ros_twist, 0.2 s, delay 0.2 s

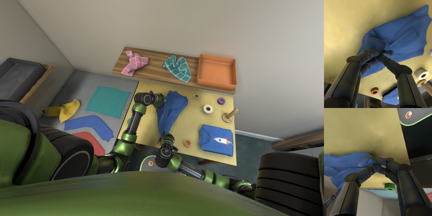R 294 26 50, 34 24 -91, -84 50 -19, 0, tips 0 -1 141, 12 6 145, -12 4 143. L 502 66 98, 13 -17 -98, 62 -76 21, 0, tips 0 8 146, 12 -5 147, -12 -6 147. Base. Camera 95 8 876, 45 6 -89, 13 -99 0

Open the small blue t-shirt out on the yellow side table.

right_twist: {linear: {x: 0.000, y: 0.000, z: 0.000}, angular: {x: 0.00, y: 0.00, z: 0.00}}
right_gripper: {position: 0.000}
right_thumb: {thumb_x: 0.000, thumb_y: 0.000, thumb_z: 0.000}
right_index: {index_x: 0.000, index_y: 0.000, index_z: 0.000}
right_middle: {middle_x: 0.000, middle_y: 0.000, middle_z: 0.000}
left_twist: {linear: {x: -0.065, y: 0.068, z: 0.049}, angular: {x: -0.02, y: -0.03, z: 0.18}}
left_gripper: {position: 0.000}
left_thumb: {thumb_x: 0.000, thumb_y: 0.000, thumb_z: 0.000}
left_index: {index_x: 0.000, index_y: 0.000, index_z: 0.000}
left_middle: {middle_x: 0.000, middle_y: 0.000, middle_z: 0.000}
cmd_vel: {linear: {x: 0.000, y: 0.000}, angular: {z: 0.00}}
